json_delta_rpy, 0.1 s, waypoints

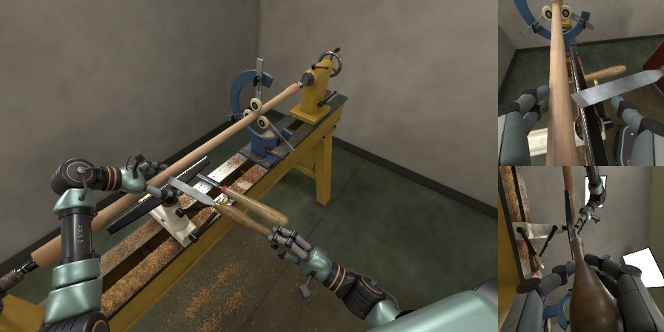R 373 -163 1116, 75 64 14, -9 -11 99, 12, tips 0 -15 143, 12 12 144, -12 16 146. L 626 72 1134, 30 -72 -62, -94 -35 -4, 89, tips 0 54 145, 12 -53 146, -12 -52 147. Base. Head -17 46. Camera 129 -25 1659, 66 -20 -72, -29 -96 0

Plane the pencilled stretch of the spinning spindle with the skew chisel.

{"right": {"position": {"x": 0.1, "y": 1.2, "z": -0.5}, "rotation": {"roll": 0.4, "pitch": -0.3, "yaw": 0.1}, "grip": 0.00, "thumb": {"thumb_x": 0.0, "thumb_y": 20.7, "thumb_z": -9.8}, "index": {"index_x": 0.0, "index_y": -14.0, "index_z": -6.0}, "middle": {"middle_x": 0.0, "middle_y": -19.9, "middle_z": -9.2}}, "left": {"position": {"x": -0.5, "y": -0.4, "z": -2.5}, "rotation": {"roll": 0.1, "pitch": 0.5, "yaw": -0.2}, "grip": 0.68, "thumb": {"thumb_x": 0.0, "thumb_y": 0.8, "thumb_z": 0.1}, "index": {"index_x": 0.0, "index_y": 2.7, "index_z": 0.2}, "middle": {"middle_x": 0.0, "middle_y": 1.4, "middle_z": 0.1}}, "base": {"forward": 0.2, "left": 0.2, "turn_left": -0.1}, "head": {"pan": -0.5, "tilt": -0.3}}
